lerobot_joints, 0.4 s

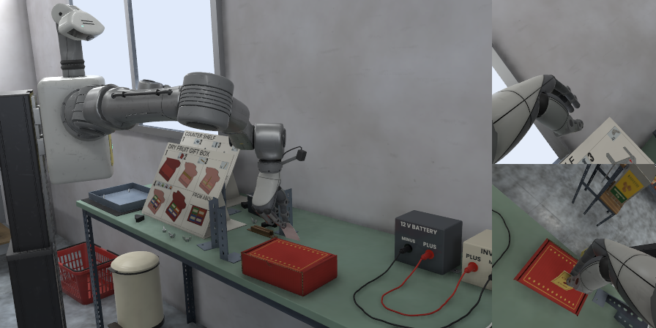R joints 69 81 -85 128 84 -72 -144, 530 -346 160, 49 24 -84, -76 -36 -55, 0, tips 18 44 134, 18 55 135, 7 49 68, -12 46 60. L joints -31 91 17 136 -1 -37 92, 538 430 393, 64 0 -77, -77 0 -64, 24, tips 15 -31 135, 25 -71 135, 7 -71 135, -11 -43 71. Torso joints 784. Base. Camera 19 -1554 613, 32 92 -22, 94 -33 -5
{"right_j1.pos": 69.0, "right_j2.pos": 80.7, "right_j3.pos": -85.5, "right_j4.pos": 127.8, "right_j5.pos": 84.1, "right_j6.pos": -72.0, "right_j7.pos": -143.6, "right_grip.pos": 0, "right_thumb_x.pos": 17.5, "right_thumb_y.pos": 44.2, "right_thumb_z.pos": 133.9, "right_index_x.pos": 17.9, "right_index_y.pos": 55.5, "right_index_z.pos": 135.5, "right_middle_x.pos": 6.6, "right_middle_y.pos": 49.0, "right_middle_z.pos": 67.8, "right_ring_x.pos": -11.5, "right_ring_y.pos": 46.3, "right_ring_z.pos": 60.4, "left_j1.pos": -31.5, "left_j2.pos": 90.6, "left_j3.pos": 16.6, "left_j4.pos": 136.0, "left_j5.pos": -1.0, "left_j6.pos": -36.9, "left_j7.pos": 91.8, "left_grip.pos": 23, "left_thumb_x.pos": 15.3, "left_thumb_y.pos": -30.8, "left_thumb_z.pos": 134.6, "left_index_x.pos": 25.3, "left_index_y.pos": -71.0, "left_index_z.pos": 135.2, "left_middle_x.pos": 7.0, "left_middle_y.pos": -70.7, "left_middle_z.pos": 135.3, "left_ring_x.pos": -10.8, "left_ring_y.pos": -43.5, "left_ring_z.pos": 70.9, "t1.pos": 783.9, "forward.pos": 0.0, "left.pos": 0.0, "turn_left.pos": 0.0}

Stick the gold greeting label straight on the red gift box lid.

{"right_j1.pos": 68.5, "right_j2.pos": 79.4, "right_j3.pos": -85.7, "right_j4.pos": 126.8, "right_j5.pos": 83.4, "right_j6.pos": -71.8, "right_j7.pos": -143.1, "right_grip.pos": 0, "right_thumb_x.pos": 18.2, "right_thumb_y.pos": 55.8, "right_thumb_z.pos": 130.0, "right_index_x.pos": 20.8, "right_index_y.pos": 42.0, "right_index_z.pos": 130.5, "right_middle_x.pos": 6.6, "right_middle_y.pos": 48.5, "right_middle_z.pos": 68.0, "right_ring_x.pos": -11.6, "right_ring_y.pos": 46.4, "right_ring_z.pos": 60.5, "left_j1.pos": -31.4, "left_j2.pos": 90.7, "left_j3.pos": 16.4, "left_j4.pos": 135.9, "left_j5.pos": -1.0, "left_j6.pos": -36.9, "left_j7.pos": 91.8, "left_grip.pos": 23, "left_thumb_x.pos": 15.3, "left_thumb_y.pos": -31.1, "left_thumb_z.pos": 134.5, "left_index_x.pos": 25.3, "left_index_y.pos": -70.9, "left_index_z.pos": 135.2, "left_middle_x.pos": 7.0, "left_middle_y.pos": -70.8, "left_middle_z.pos": 135.3, "left_ring_x.pos": -10.9, "left_ring_y.pos": -43.9, "left_ring_z.pos": 70.4, "t1.pos": 783.8, "forward.pos": 0.0, "left.pos": 0.1, "turn_left.pos": 0.0}
